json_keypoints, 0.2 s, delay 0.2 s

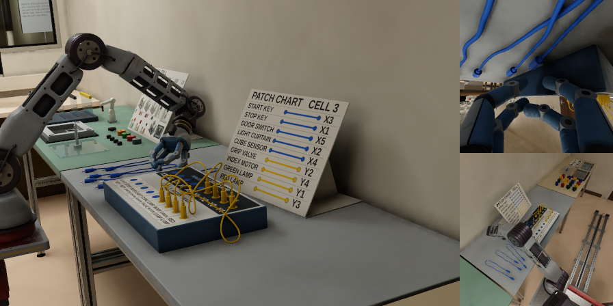R 767 -164 55, -61 -57 -55, 68 -73 1, 20, tips 19 -19 147, 18 17 146, -18 -11 131, -18 -19 147. Base. Camera 219 -1825 510, 41 88 -23, 90 -43 -6
{"arm": {"points": [840.0, -95.0, 120.9, 753.5, -148.9, 54.5, 780.7, -178.2, 54.9], "thumb": [18.5, -19.2, 146.8], "index": [18.4, 16.8, 145.8], "middle": [-18.4, -11.2, 130.7], "ring": [-18.4, -19.4, 146.8]}, "base": [0.0, 0.0, 0.000]}

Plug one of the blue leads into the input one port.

{"arm": {"points": [840.5, -94.8, 95.4, 753.1, -147.6, 29.0, 781.6, -178.6, 29.4], "thumb": [18.5, -19.6, 146.8], "index": [18.4, 18.9, 146.3], "middle": [-18.4, -12.8, 127.5], "ring": [-18.4, -19.6, 146.8]}, "base": [0.0, -0.1, 0.000]}
